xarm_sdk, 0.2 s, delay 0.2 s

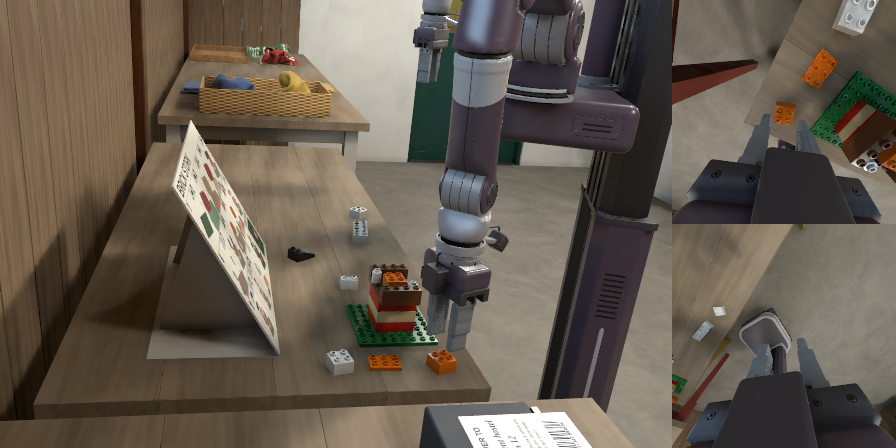R 284 -361 323, 1 0 -100, -33 -94 0, 37. L 142 466 58, 0 0 -100, 66 -75 0, 37. Base. Camera 142 1306 525, 19 -92 -35, -97 -23 7
right.set_servo_cartesian([284.3, -360.7, 323.2, 179.9, -0.4, -19.5])
right.set_gripper_position(338)
left.set_servo_cartesian([142.2, 465.8, 58.4, 179.8, 0.0, 41.4])
left.set_gripper_position(338)
base.move(0.0, 0.0, 0.0)

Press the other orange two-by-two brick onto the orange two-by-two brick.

right.set_servo_cartesian([284.4, -361.1, 323.3, 180.0, -0.3, -19.5])
left.set_servo_cartesian([142.4, 465.5, 54.3, 180.0, -0.2, 41.4])
base.move(-0.2, -0.2, 0.0)
